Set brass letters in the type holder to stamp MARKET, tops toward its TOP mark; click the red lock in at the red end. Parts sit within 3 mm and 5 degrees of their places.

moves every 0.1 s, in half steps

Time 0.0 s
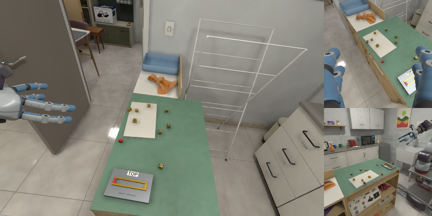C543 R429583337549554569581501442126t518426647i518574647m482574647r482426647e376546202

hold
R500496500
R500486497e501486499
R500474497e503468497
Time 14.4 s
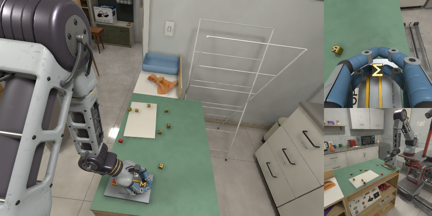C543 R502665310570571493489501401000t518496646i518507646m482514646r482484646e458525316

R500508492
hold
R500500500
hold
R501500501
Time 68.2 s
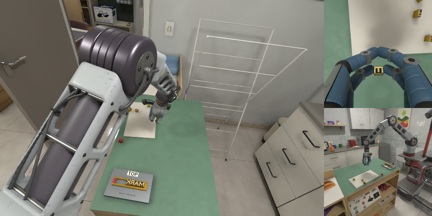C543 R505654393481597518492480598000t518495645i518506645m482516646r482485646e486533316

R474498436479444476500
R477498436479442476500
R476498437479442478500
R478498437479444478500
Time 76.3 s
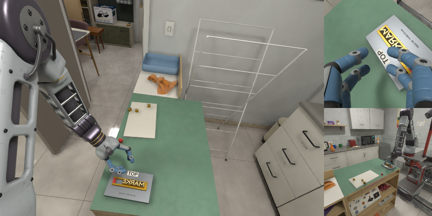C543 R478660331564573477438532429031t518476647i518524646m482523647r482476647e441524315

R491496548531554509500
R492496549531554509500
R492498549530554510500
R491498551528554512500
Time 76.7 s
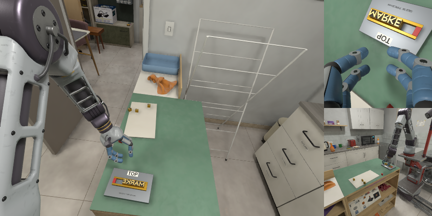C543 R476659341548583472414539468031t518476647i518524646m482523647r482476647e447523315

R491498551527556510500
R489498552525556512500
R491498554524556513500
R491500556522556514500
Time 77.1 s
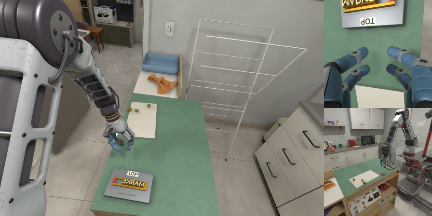C543 R473659353528592472407533514031t518476647i518524646m482523647r482476647e452524316

R491500556522556514500
R491500556521556516500
R491500559520556517500
R491500562518556519500
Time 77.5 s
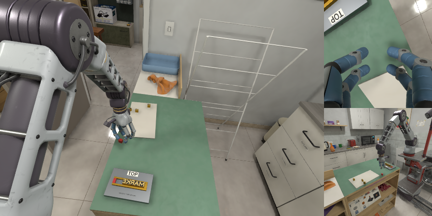C543 R470659366506597479419517556031t518476647i518524646m482523647r482476647e458526317

R492498564515558519500
R492500564515558519500
R493500565515556521500
R492498566514556523500
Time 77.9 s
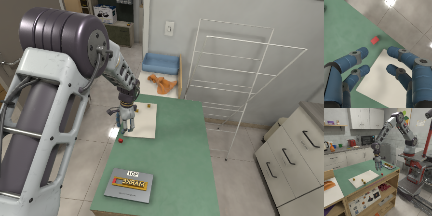C543 R468659381485598491449500586031t518476647i518524646m482523647r482476647e464530320

R493500568511558523500
R493500568510558524500
R495502569509556527500
R496502571508554528500
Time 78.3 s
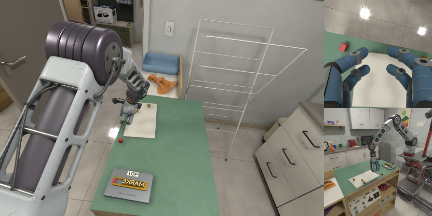C543 R466659397467594508491489599031t518476647i518524646m482523647r482476647e470536323

R495504572507554530500
R496504573505556531500
R497506575505554531500
R497508575504552533500
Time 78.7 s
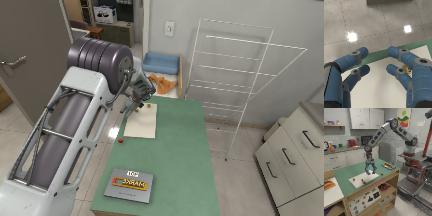C543 R465660414454585527534489593031t518476647i518524646m482523647r482476647e474544327

R497510575504550533500
R497512575502546531500
R496514568502538525500
R495516555504528521500
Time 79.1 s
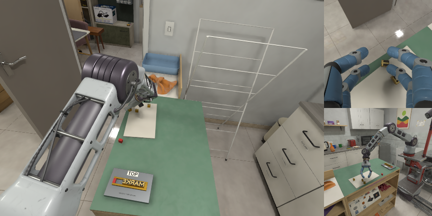C543 R464662429448574543563498578031t518476647i518524646m482523647r482476647e477554331

R495516538504516513500
R498514524503508506500
R497506511
hold
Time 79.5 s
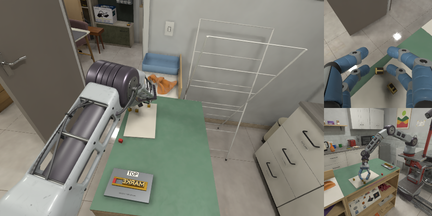C543 R464664434448571547567500574031t518476647i518524646m482523647r482476647e477559334

hold
hold
R500508500500502500500
R501518501
R501526501500504500500
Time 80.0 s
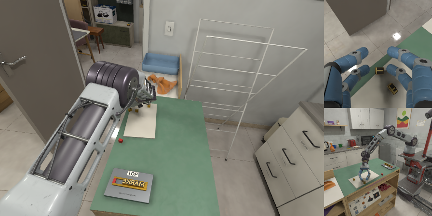C543 R464666434448571548568500573031t518476647i518524646m482523647r482476647e477560334

R501528501
R499526501
R500520503t500502500i500499500m500497500r500502500
R500512500t500505500i500496500m500494500r500506500
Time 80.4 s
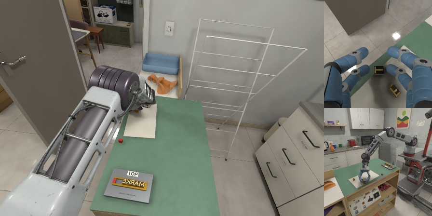C543 R464671435449571549569500572031t518477647i518524646m482523647r482477647e477564335

Rt500505500
R500504500t500505500i500496500m500494500r500506500
Rt500505500i500496500m500494500r500506500
Rt500505500i500496500m500494500r500506500
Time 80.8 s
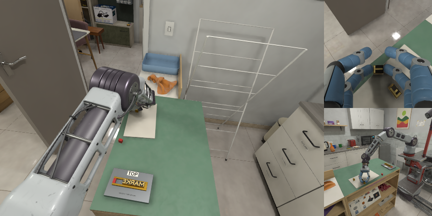C543 R464672435449571549569500572020t518483647i518519646m482517647r482483647e477565336

Rt500505500i500496500m500499499r500501499
Rt500505500i500496500
Rt500505500i500496500
Rt500505500i500496500
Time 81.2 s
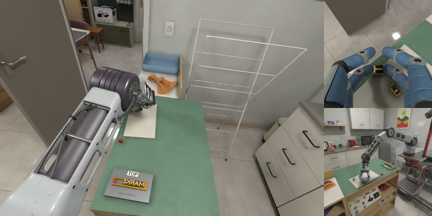C543 R464672434449571549569500572009t518490647i518514646m482517647r482483647e477565336

Rt500505500i500495500
Rt500505500i500495500m500499500r500501500
Ri500495500r500501500
Ri500495500r500501500
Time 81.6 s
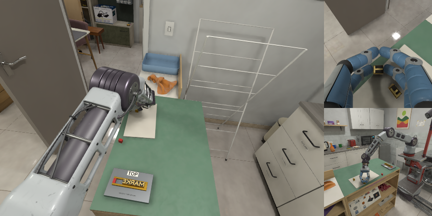C543 R464672434449571549569500572000t518495647i518509647m482517647r482483647e477565336

Ri500495500r500501500
Rt500503499i500497499m500496499r500504499
Rt500507496i500491495m500490496r500510496
Rt500512494i500485491m500483493r500517493
Rt500514492i500481489m500479491r500520491
Ri500481490
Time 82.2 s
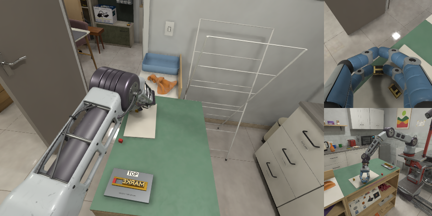C543 R464672434449571549569500572000t518497646i518507646m482515646r482485646e477565336

R500496500t500513493r500519492
R501488499m500481492
R501478496499504501500
R503464483494512503500
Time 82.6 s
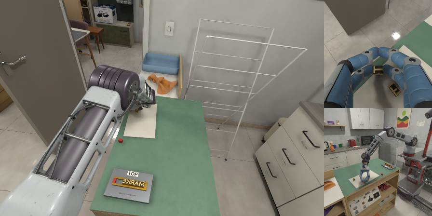C543 R464670434449571549570501572000t518497646i518507646m482515646r482484646e477563335

R503456469490520504500
R505458453483532505500
R507466441477544508500
R507472432474552508500
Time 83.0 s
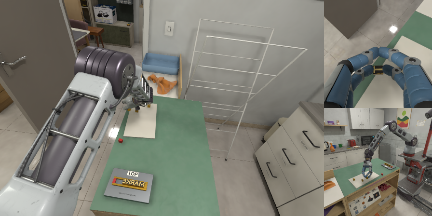C543 R465661425458575552584511553000t518497646i518507646m482515646r482485646e475547328

R508480431474554508500
R510484429476556507500
R510486427476556507500
R508490425477556505500
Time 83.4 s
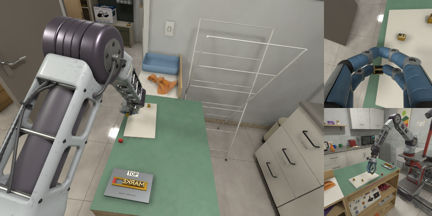C543 R468658409475582552597522511000t518497646i518507646m482515646r482485646e470532320

R510492424480558503500
R510494421483560503500
R508494420483560503500
R508498417483560500500
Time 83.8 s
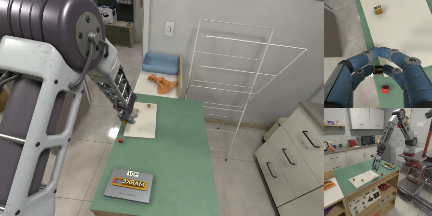C543 R471656392495588547591524465000t518497646i518507646m482515646r482485646e464521312

R506498417486558497500
R505502422489552497500
R505502428493546496500
R504504424493550493500
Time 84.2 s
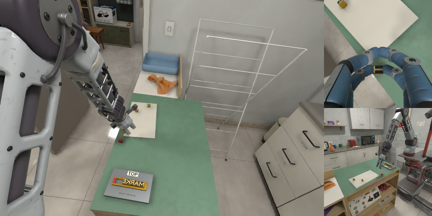C543 R473655375514592538570518431000t518497646i518507646m482515646r482485646e459515306

R504504412493556490500
R506504402495560489500
R504504398496560484500
R502508395495560480500
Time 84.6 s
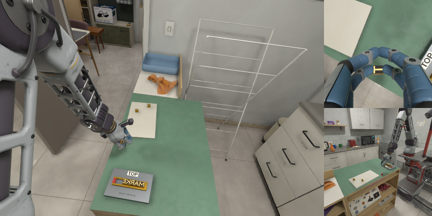C543 R475655354536590524536511407000t518497646i518507646m482515646r482485646e452512302

R500512391495558474500
R502514390496552470500
R499518392496546467500
R499522407493536470500
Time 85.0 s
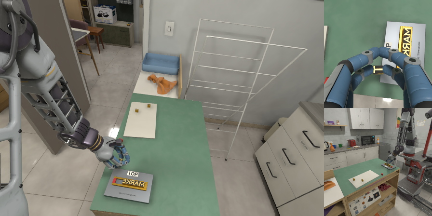C543 R476657330559580504499505400000t518497646i518507646m482515646r482485646e442515306

R500524425492524474500
R499522448492514483500
R499518467493506490500
R499510484494502494500
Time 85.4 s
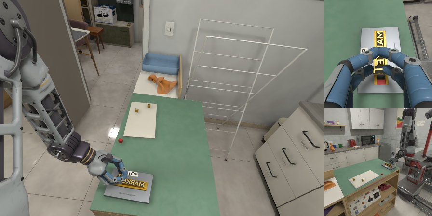C543 R476661317570571492488502401000t518497646i518507646m482515646r482485646e435522313

R500504494
hold
hold
hold
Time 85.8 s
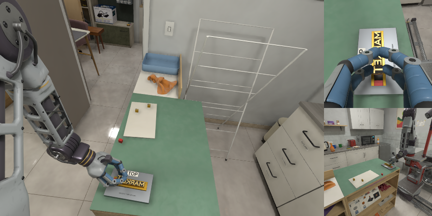C543 R476662317571570491487500401000t518497646i518507646m482515646r482485646e434523313

R501504501496500501500
R506506503493500501500
R506510503490500501500
R503510503490500501500
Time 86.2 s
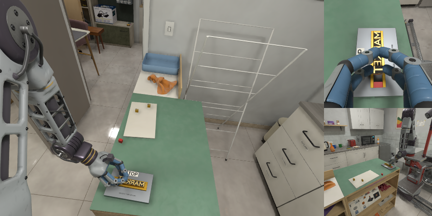C543 R477663317570570487487494401000t518497646i518507646m482515646r482485646e435525315

R500512506489500503500
R500510503489500503500
R500510503492500500500
R501510501
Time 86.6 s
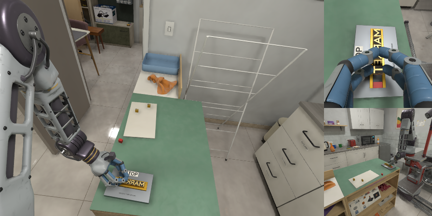C543 R477666317569570482487487402000t518497646i518507646m482515646r482485646e436527317

R500510503
R500506500
R500504500
R501502501
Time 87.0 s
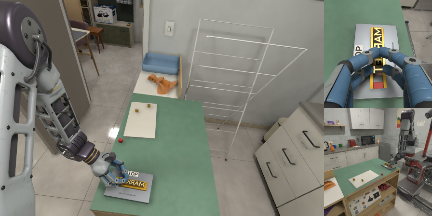C543 R477667318569570482487488402000t518497646i518507646m482515646r482484646e436529319

R501502501506500500500
R503504497511500500500
R500506494516500499500
R502506493517500497500
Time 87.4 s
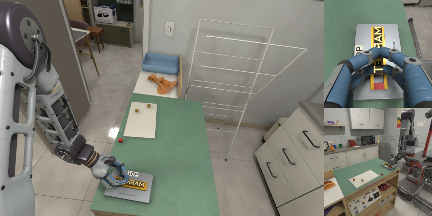C543 R478668317570570488487496401000t518497646i518507646m482515646r482485646e435529319

R500504494513500499500
hold
hold
hold
Rt500510495i500485492m500483493r500517493
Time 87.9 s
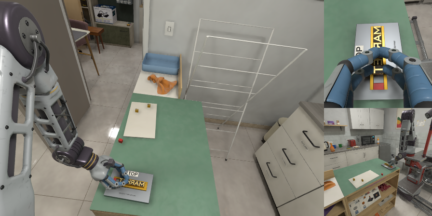C543 R478668317570571491487500401000t518497646i518507646m482515646r482485646e434529319

R500498500t500499498i500496497m500492497r500508497
Rt500486501i500510500m500503500r500497500
Rt500484501i500514501m500506501r500494501
Rt500485501m500507500r500493500
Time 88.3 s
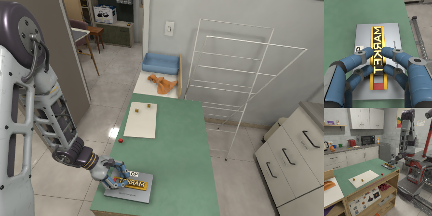C543 R478668317570571491487500401017t518483647i518516646m482519647r482481646e434529319

hold
Rt500497500m500502500r500498500
Ri500502500
R500498500t500498500i500503500m500501500r500499500
R500490500
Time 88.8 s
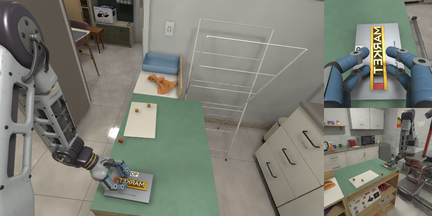C543 R478668317570571491487500401028t518478647i518522647m482522647r482478646e435529319

R499480501
R497468511503490500500m500501500
R495462527504476501500
R491464545503462503500
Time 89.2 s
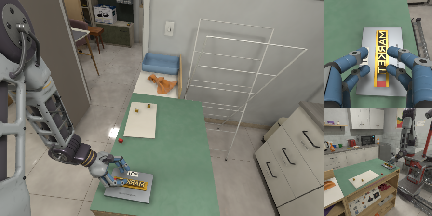C543 R477662320570571498495502400031t518476646i518524647m482524647r482477646e435523313

R488474559501448504500
R483482569500440503500
R482488576500436503500
R482494582500434503500
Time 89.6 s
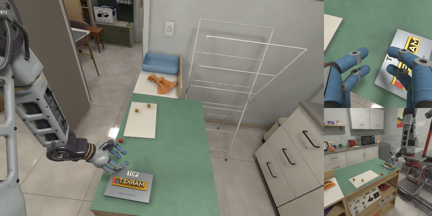C543 R473658335563573526537502407032t518476646i518524647m482524647r482477646e436518308

R482498585500434503500
R479504587499434501500
R479508590499434501500
R479516590500438500500
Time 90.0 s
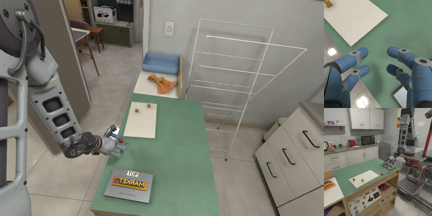C543 R468658355542575551576501435032t518476646i518524647m482524647r482477646e443518309

R480522586501442499500
R482528576501452499500
R486532561501464499500
R491530539500478500500
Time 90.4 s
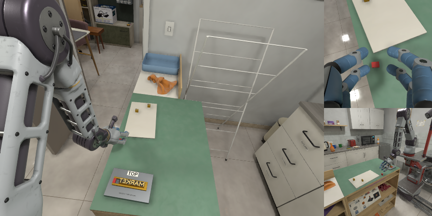C543 R464664371523574563594500466032t518476646i518524647m482524647r482477646e450524316

R497522520500490500500
R498512507500496500500
hold
hold
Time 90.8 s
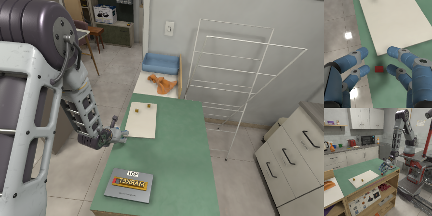C543 R463667374520574564596500471032t518476646i518524647m482524647r482477646e451527318

R501508501
R503516503
R503522503
R503524503
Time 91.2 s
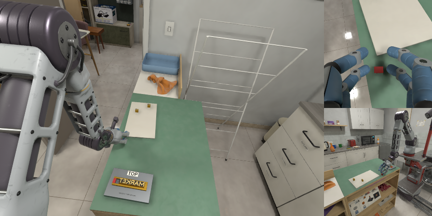C543 R463670375520574564596500470032t518476646i518524647m482524647r482477646e451530321

R501524501
R500518500t500502500i500498500m500498500r500501500
R500512500t500505500i500495500m500495500r500504500
hold
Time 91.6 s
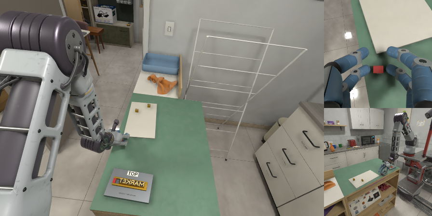C543 R464674375520574564596500470028t518478646i518522647m482522647r482478646e451533323

R500502500t500505500i500495500m500495500r500504500
Rt500505500i500495500m500495500r500504500
Rt500505500i500495500m500495500r500504500
Rt500505500i500495500m500495500r500504500
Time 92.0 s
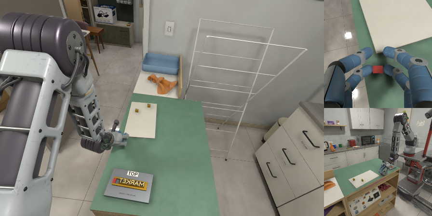C543 R464674375520574564596500470015t518485646i518516647m482517647r482482646e451534324

Rt500505500i500495500m500499500r500499500
Rt500505500i500495500r500499500
Rt500505500i500495500m500500499
Rt500505500i500495500
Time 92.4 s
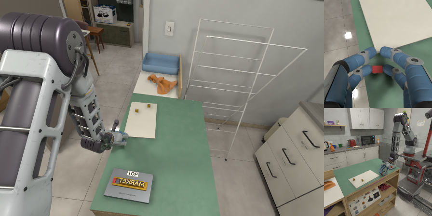C543 R464674375520574564596500470004t518491646i518511647m482516647r482481647e451534324

Rt500505500i500495500
Rt500502500i500497500r500501500
Rt500502498i500495497m500494498r500506498
Rt500507496i500488494m500487496r500513496
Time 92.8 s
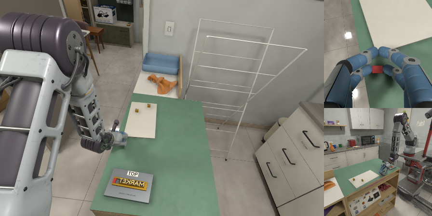C543 R464674375520574564596500470000t518494647i518507647m482516646r482482647e451534324

Rt500512493i500482490m500481492r500520492
Rm500481492
Ri500483491r500519492
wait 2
R500492500
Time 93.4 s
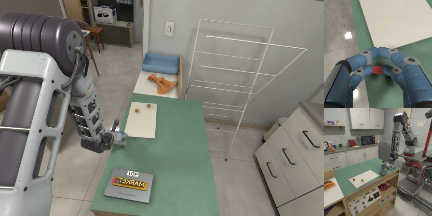C543 R464674375520574564596500470000t518495645i518506645m482514646r482484646e451534324

R500482500
R502464493501504501500
R503450483504510501500
R505442462504524501500
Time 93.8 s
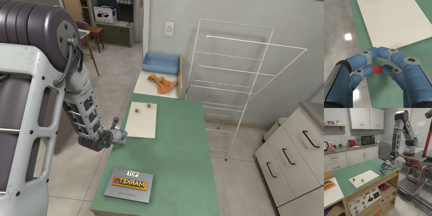C543 R464667373521573564594501467000t518495645i518506645m482514646r482484646e451527319

R508444442501538501500
R508452428501548501500
R511466422500554503500
R511478420500556503500
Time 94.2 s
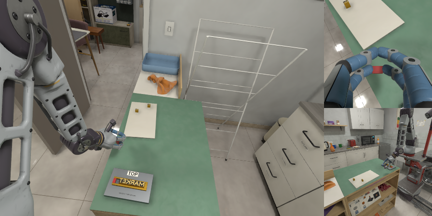C543 R467657358540573555579503438000t518495645i518506645m482514646r482484646e443517309

R513486418500558503500
R511494420500560503500
R511498420499562501500
R511504422499562501500
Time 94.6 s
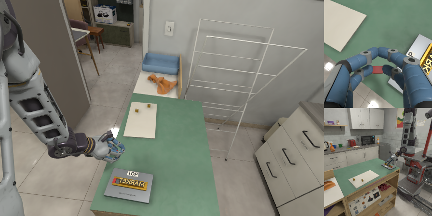C543 R470655340558574534545505411000t518495645i518506645m482514646r482484646e437515304

R511508425499562501500
R510514429497558503500
R507520438496552501500
R505524448494544500500
